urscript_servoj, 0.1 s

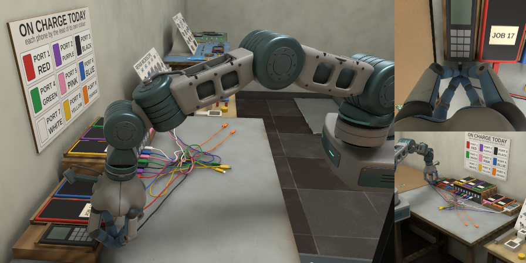R joints -61 36 67 50 5 55 152, 661 362 42, 15 2 -99, -65 -75 -11, 7, tips 0 -15 156, 15 0 156, 0 11 158, -11 0 157. Torso joints 597. Base. Camera 433 862 530, 11 -90 -42, -99 -12 0
servoj([-1.0650, 0.6365, 1.1705, 0.8733, 0.0839, 0.9522, 2.6446])
rq_move(243)
set_thumb([0.000, -0.015, 0.156])
set_index([0.015, 0.000, 0.156])
set_middle([0.000, 0.011, 0.158])
set_ring([-0.011, 0.000, 0.157])
set_torso([0.597])
set_base([0.000, 0.000, 0.0000])

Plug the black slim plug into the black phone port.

servoj([-0.9730, 0.5291, 1.2213, 0.7614, 0.0799, 1.0653, 2.6948])
rq_move(255)
set_thumb([0.000, 0.008, 0.142])
set_index([-0.019, 0.000, 0.131])
set_middle([0.000, -0.025, 0.130])
set_ring([0.023, 0.000, 0.130])
set_base([0.000, 0.000, -0.0003])
